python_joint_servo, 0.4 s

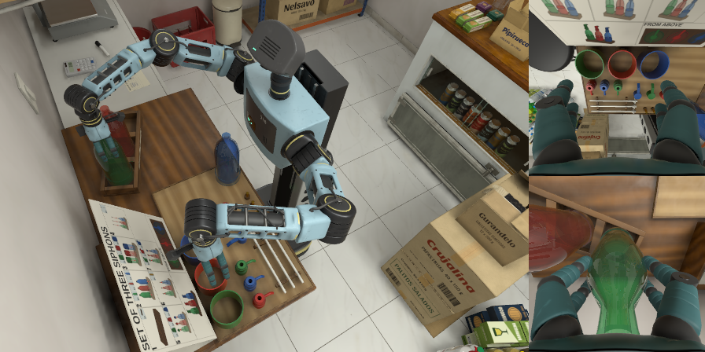R joints 118 20 -122 56 -57 88 118, 597 -181 208, 0 0 -100, 0 100 0, 64, tips 19 -40 131, 19 41 131, -19 41 131, -19 -41 131. L joints 143 57 -126 89 116 -101 116, 466 347 289, 0 0 -100, 0 -100 0, 112, tips 19 66 131, 19 -66 131, -19 -66 131, -19 66 131. Torso joints 686. Base. Camera 544 660 1165, -31 -44 -84, -87 49 7
right.servo_j([2.055, 0.344, -2.124, 0.976, -0.990, 1.536, 2.066])
right.gripper.move(0.064)
right.move_thumb(0.019, -0.040, 0.131)
right.move_index(0.019, 0.041, 0.131)
right.move_middle(-0.019, 0.041, 0.131)
right.move_ring(-0.019, -0.041, 0.131)
left.servo_j([2.503, 0.995, -2.202, 1.558, 2.031, -1.768, 2.025])
left.gripper.move(0.112)
left.move_thumb(0.019, 0.066, 0.131)
left.move_index(0.019, -0.066, 0.131)
left.move_middle(-0.019, -0.066, 0.131)
left.move_ring(-0.019, 0.066, 0.131)
torso.move(0.686)
base.move(0.000, 0.000, 0.000)

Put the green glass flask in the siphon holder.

right.servo_j([2.040, 0.354, -2.128, 1.001, -1.000, 1.508, 2.077])
right.gripper.move(0.069)
right.move_thumb(0.019, -0.043, 0.131)
right.move_index(0.019, 0.044, 0.131)
right.move_middle(-0.019, 0.045, 0.131)
right.move_ring(-0.019, -0.044, 0.131)
